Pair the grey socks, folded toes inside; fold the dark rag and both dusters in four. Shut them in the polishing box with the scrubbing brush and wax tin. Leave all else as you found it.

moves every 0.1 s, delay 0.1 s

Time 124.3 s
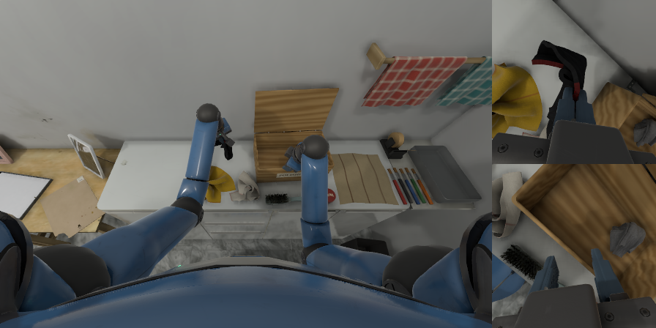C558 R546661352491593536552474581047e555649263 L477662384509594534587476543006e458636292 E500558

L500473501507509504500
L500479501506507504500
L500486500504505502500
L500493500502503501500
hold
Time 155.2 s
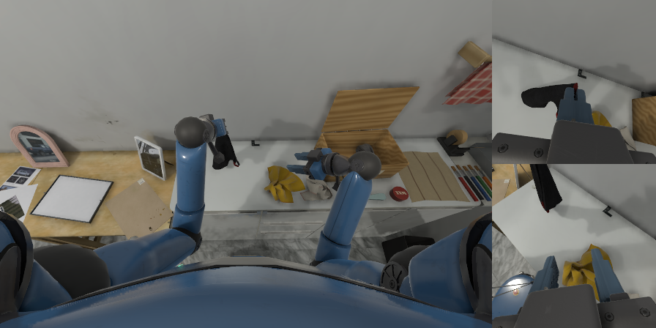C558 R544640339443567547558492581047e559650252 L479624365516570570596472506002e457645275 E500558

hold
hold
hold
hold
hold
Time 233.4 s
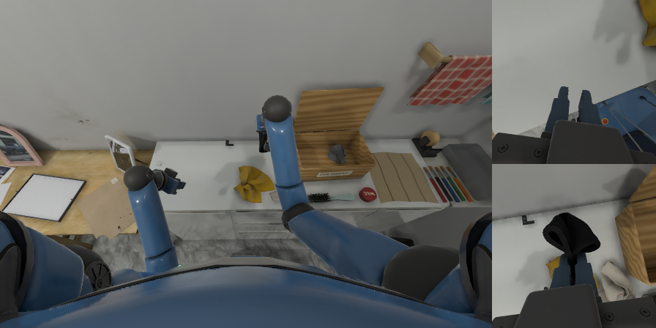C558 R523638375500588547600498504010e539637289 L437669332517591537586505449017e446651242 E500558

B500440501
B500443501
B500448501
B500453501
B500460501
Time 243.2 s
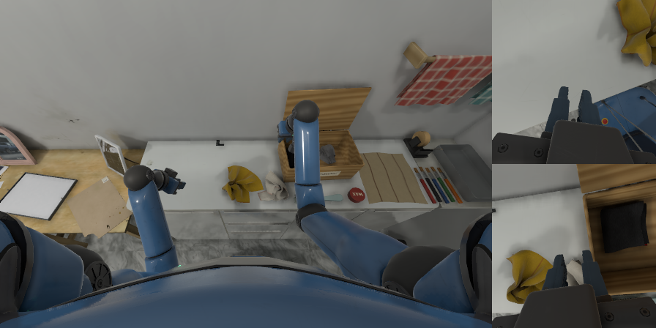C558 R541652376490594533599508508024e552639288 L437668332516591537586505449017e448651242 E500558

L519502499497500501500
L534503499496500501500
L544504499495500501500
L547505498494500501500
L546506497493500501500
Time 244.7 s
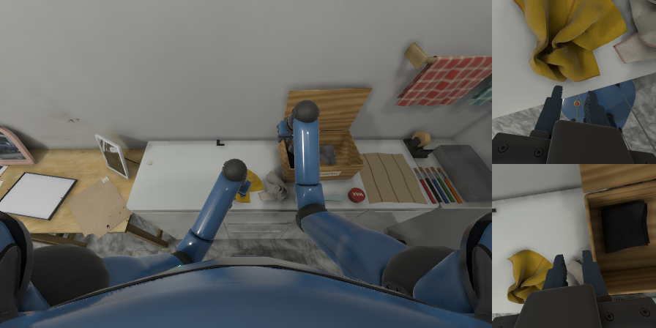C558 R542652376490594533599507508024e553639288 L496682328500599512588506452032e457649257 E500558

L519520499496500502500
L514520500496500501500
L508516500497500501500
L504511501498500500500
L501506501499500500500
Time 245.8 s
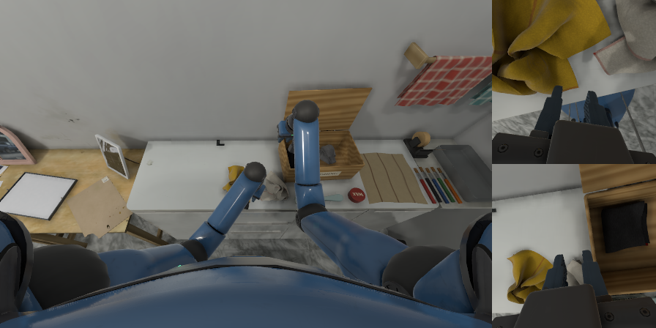C558 R541652376490594533599507508024e553639288 L506694328494600503588507453032e463648263 E500558

L499514500
L499516499
L499514499
L499511500
L500506500
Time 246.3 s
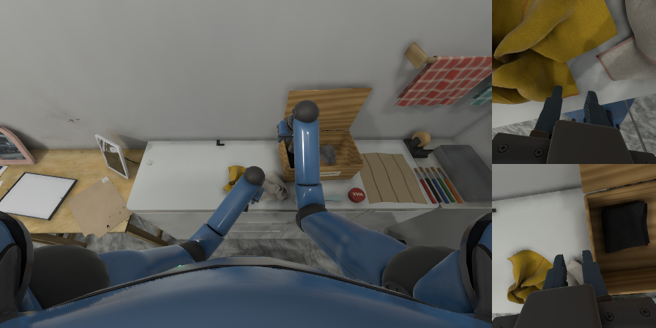C558 R541652376490594533599507508024e553639288 L506701327494600503588507453032e462648262 E500558

hold
hold
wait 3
L499501500
L500503500
L500504499
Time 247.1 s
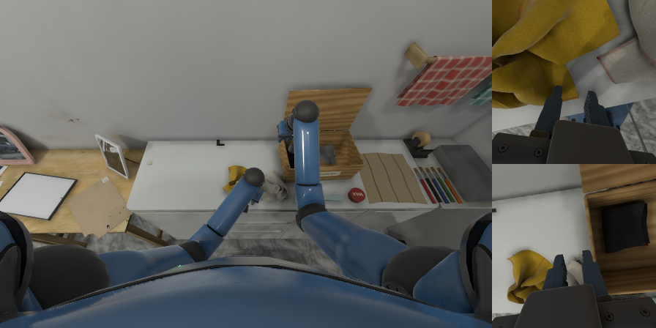C558 R541652376490594533599507508024e553639288 L506703328494600503588507453032e462648261 E500558

L500504500
L500504500
L500503500
L500503500
L500504500
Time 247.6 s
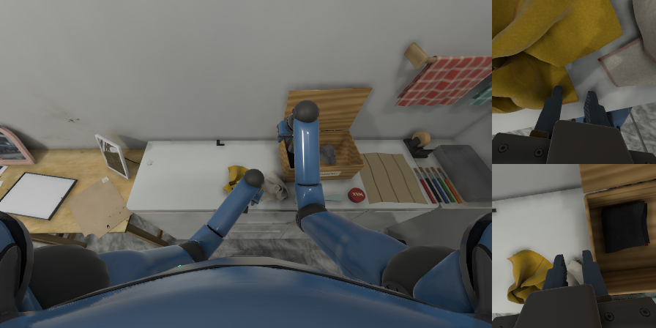C558 R541652376490594533599507508024e553639288 L506705328494600503588507453032e462648261 E500558

hold
L500500500
hold
hold
hold
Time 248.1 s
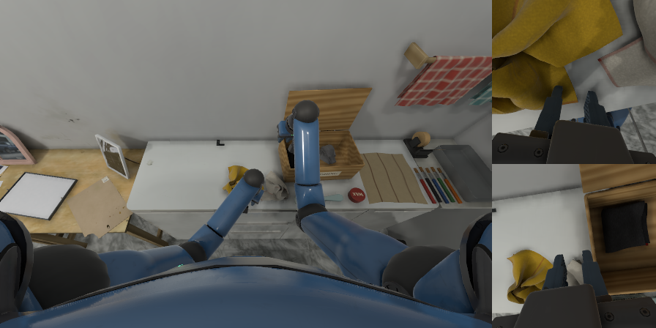C558 R541652376490594533599507508024e553639288 L506705327494600503588507452032e462648261 E500558

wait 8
L500501500
hold
hold
L500502500
hold
hold
L499502500500500501496
hold
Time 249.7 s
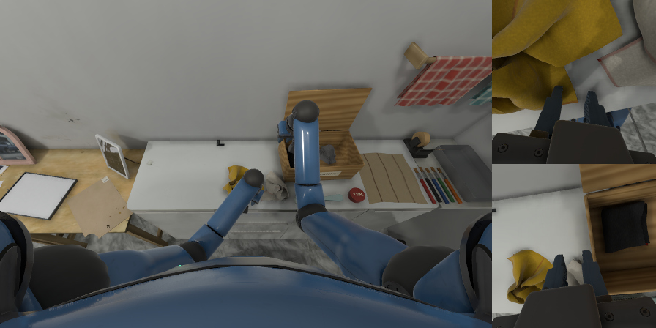C558 R542652376490594533599507508024e553639289 L506705328494600503588507452032e462648262 E500558

hold
hold
L499502500500500500496
hold
L499501500500500500496
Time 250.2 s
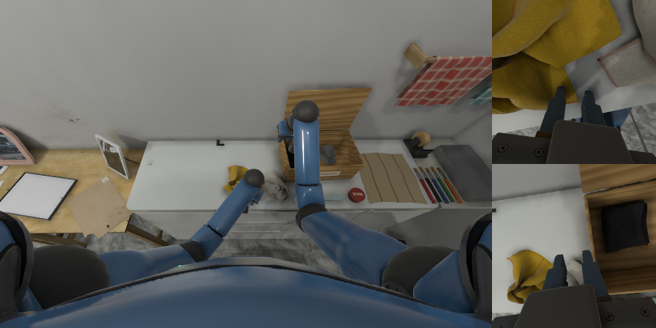C558 R541652376490594533599507508024e553639289 L506705328494600503588507452024e462648262 E500558

hold
L499501500500500501496
hold
L499501500500500500496
hold
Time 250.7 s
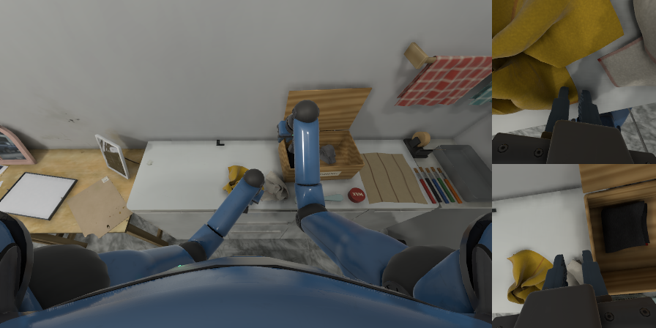C558 R541652376490594533599507508024e553639288 L506705328494600503588507452016e462648262 E500558

L500501500500500500497
hold
L500501500500500500497
hold
L500501499500500500497
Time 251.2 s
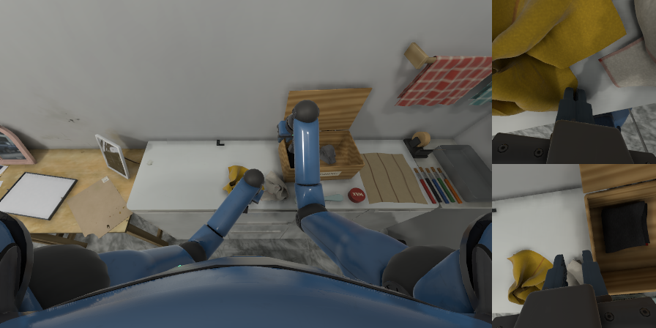C558 R542652376490594533599507508024e553639288 L506705328494600503588507452003e462648262 E500558

hold
hold
hold
hold
L500501500500500500506
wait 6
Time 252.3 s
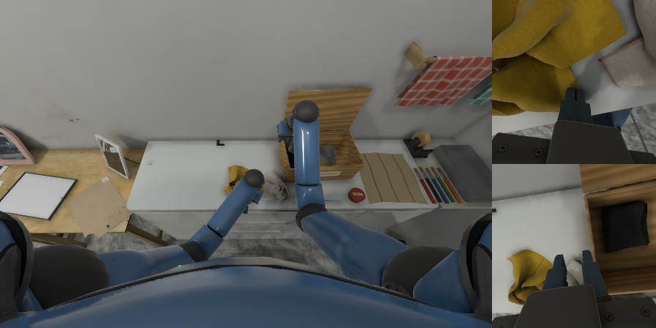C558 R541652376490594533599507508024e553639288 L506705328494600504588507452001e462648261 E500558

hold
hold
hold
L500496500500501499500
L500491500501503499500
L499484501502504498500
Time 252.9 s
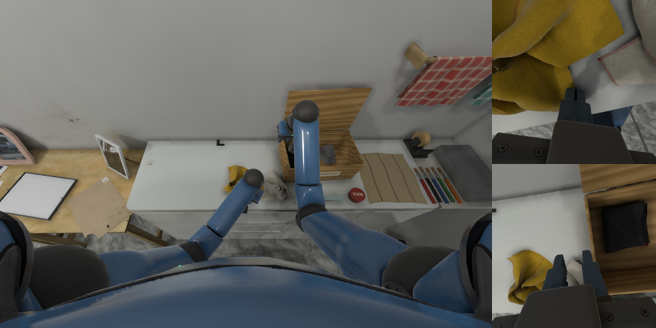C558 R541652376490594533599507508024e553639288 L506704328495600504587506451001e461648261 E500558

L497478501503506497500
L495477501503507497500
L494478501503508496500
L491480502504511496500
L486482503504513496500
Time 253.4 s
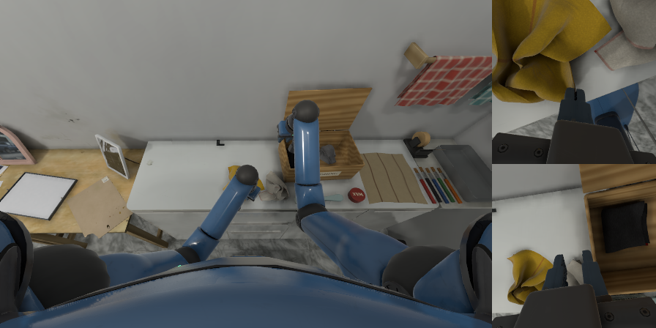C558 R541652376490594533599507508024e553639288 L503693328502599510580504440001e458649258 E500558

L481483503504514495500
L477484503504515495500
L475485504505515496500
L474488504505514496500
L475493503505514496500
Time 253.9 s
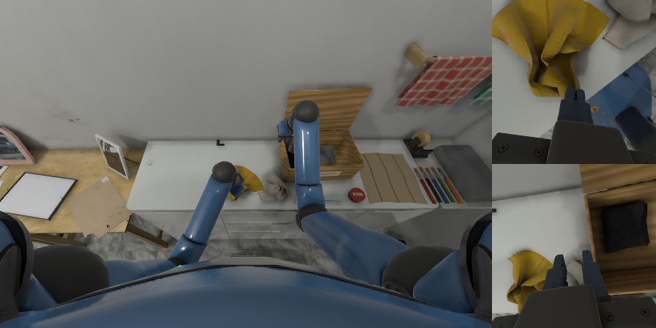C558 R542652376490594533599507508024e553639288 L492684330514598516561504421001e453650252 E500558

L477496503505514496500
L477497503506514496500
L476497504506514496500
L475498504506514497500
L476498504506514497500
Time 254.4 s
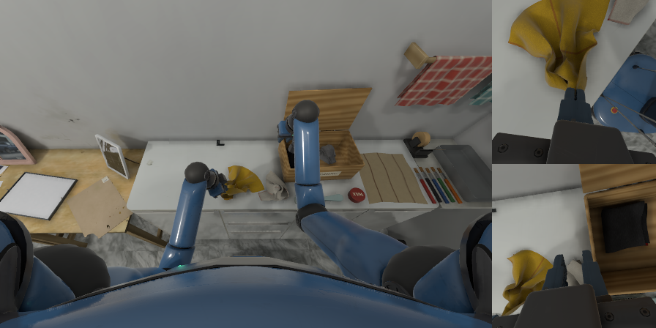C558 R541652376490594533599507508024e553639288 L478682332527594520539509408001e449651246 E500558

L477499503506514496500
L478499503506513496500
L480499503505511497500
L481500503504509498500
L481501503504508498500
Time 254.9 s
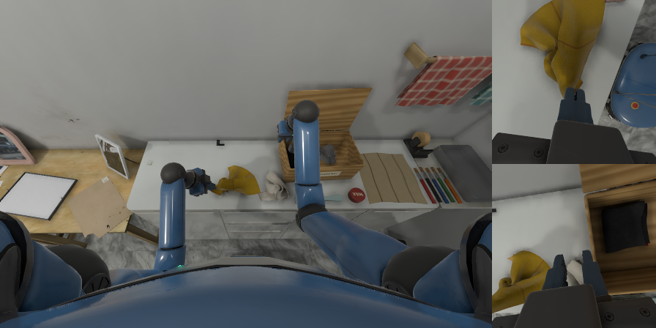C558 R542652376490594533599507508024e553639288 L466681334539589522517517403001e449651244 E500558

L481502502504508498500
L481502501504508499500
L482503501504508499500
L486503502504507499500
L491502502503505499500
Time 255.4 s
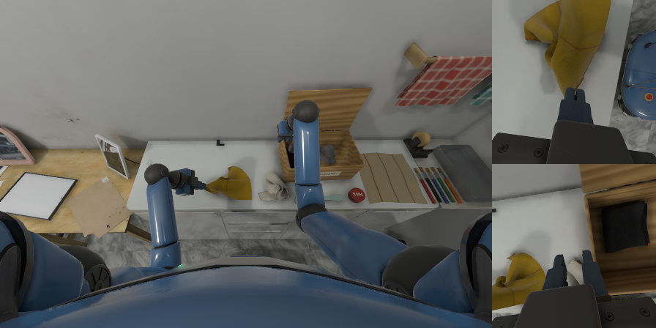C558 R542652376490594533599507508024e553639288 L456682335545586523503524403001e448651246 E500558

L496501500
L499500500500501500500
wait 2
L500500499
hold
R499500499500500500508
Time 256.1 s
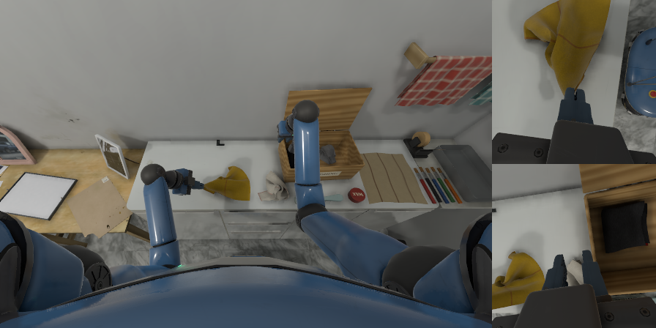C558 R541652376490594533599507508024e553639288 L454683335547585523499526403001e448651247 E500558

R497501495499503500500
R494503489498506501500
R489506481497509502500
R486509476496513502500
R485510474496514502500
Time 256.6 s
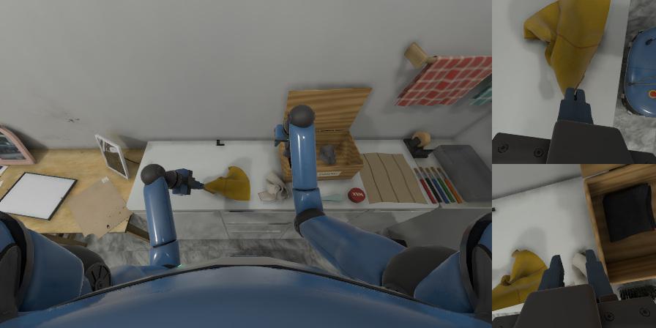C558 R538654370492595531600509497032e551641285 L454683335547585522499526403001e448651247 E500558

R484511475496514503500
R484513475496514503500
R484514476496514503500
R485514477496514503500
R485514478496514502500
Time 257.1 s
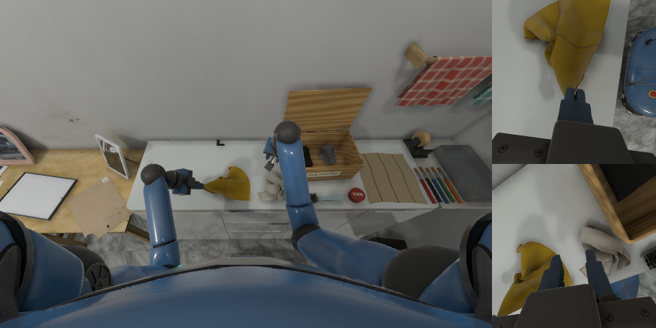C558 R529661356495596526594513469032e549645275 L454683335547585522499526403001e448651247 E500558

R485515479495514502500
R484515480495514503500
R485517480496513503500
R485518481496513502500
R485519481496513502500
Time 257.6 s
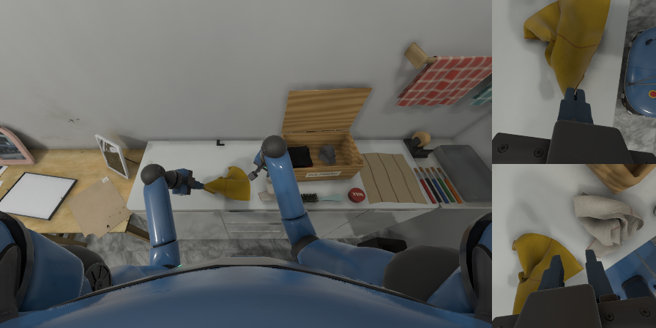C558 R521670345497598519582513445032e548647267 L454683335547585523499526403001e448651247 E500558

R485519482496512502500
R486520483496512502500
R486521484496512502500
R486522485496511502500
R486522485496511502500
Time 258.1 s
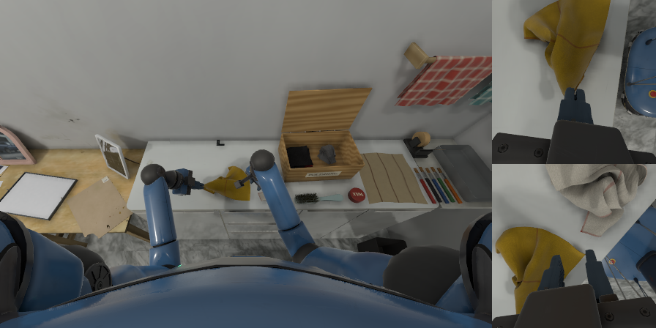C558 R513682335497599512566511426032e548649261 L454683335547585523499526403001e448651247 E500558

R486522486496512502500
R487522487497511501500
R490518490498509501500
R493512494498506501500
R496506497499503501500
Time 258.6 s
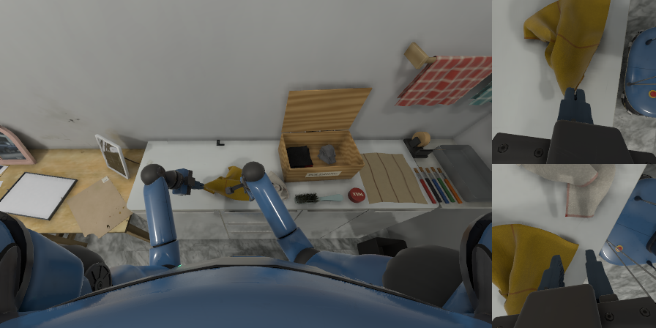C558 R506693329497600507550507414032e548649258 L454683335547585523499526403001e448651247 E500558

hold
hold
hold
R500505501
R500510501
R499515502
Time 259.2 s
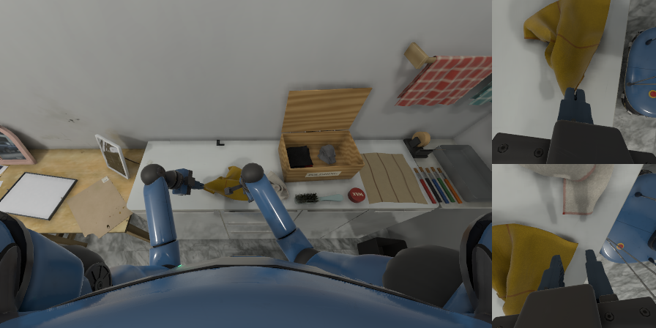C558 R505695329496600506549507413032e548649257 L454683335547585523499526403001e448651247 E500558

R499518502
R499517502
R500512501
R500506501
hold
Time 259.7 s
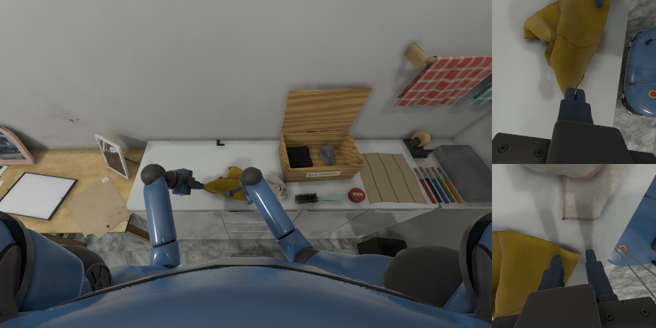C558 R505703330496600506549507413032e548649257 L454683335547585523499526403001e448651247 E500558

hold
hold
R500501500
R500502500
R500503500
R500504499
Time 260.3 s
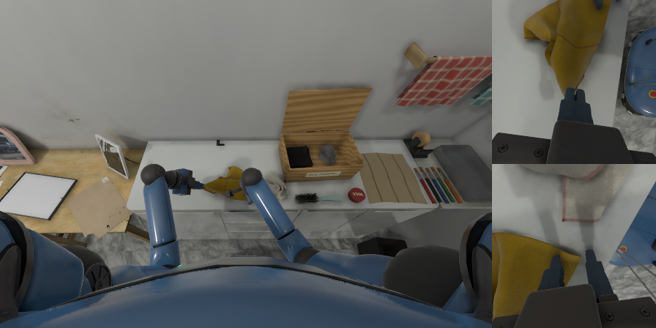C558 R505704330496600506549507413032e548649257 L454683335547585523499526403001e448651247 E500558

R499504499499499500500
R499504500
R499504500500500500500
R500500500
hold
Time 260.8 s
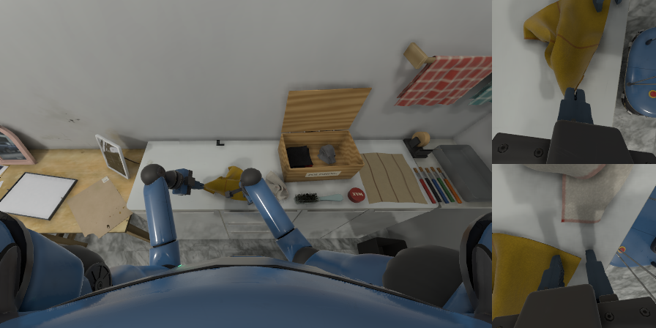C558 R505705330497600506550506413032e548649259 L454683336547585523499526403001e447651248 E500558

hold
hold
hold
hold
hold
